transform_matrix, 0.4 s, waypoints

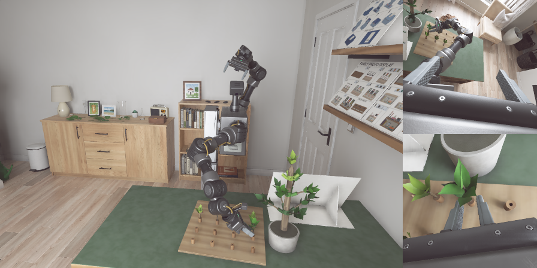R 125 -766 856, 71 16 -68, 22 -98 0, 26. L 29 -176 1533, -32 -74 -59, -93 13 35, 110. Base. Camera -5 -1763 1627, -10 95 -29, 99 10 1
right matrix: 0.667 0.221 0.712 0.125 0.154 -0.975 0.158 -0.766 0.729 0.005 -0.685 0.856; gripper: 0.026
left matrix: 0.183 -0.928 -0.324 0.029 -0.663 0.127 -0.738 -0.176 0.726 0.350 -0.592 1.533; gripper: 0.110
base: 0.000 0.000 0.000

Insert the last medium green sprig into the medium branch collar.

right matrix: 0.668 0.220 0.711 0.136 0.153 -0.976 0.157 -0.763 0.728 0.004 -0.685 0.851
